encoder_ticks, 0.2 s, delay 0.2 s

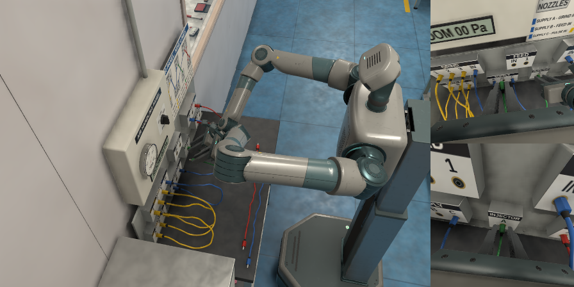R joints 87 22 -124 92 29 -53 -75, 779 -120 81, 70 2 -71, 3 -100 0, 30. L joints 108 18 -126 115 44 -67 -64, 691 69 240, 70 1 -71, 1 -100 0, 16. Torso joints 787. Base. Camera 325 1038 1515, 18 -63 -75, -97 -23 -4
3036,2301,640,3090,2378,1446,1192,30,3276,2255,615,3355,2551,1286,1314,16,787,0,0,2048

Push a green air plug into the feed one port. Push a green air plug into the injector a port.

3079,2334,646,3206,2385,1377,1209,30,3276,2255,615,3356,2551,1285,1315,0,787,0,0,2048
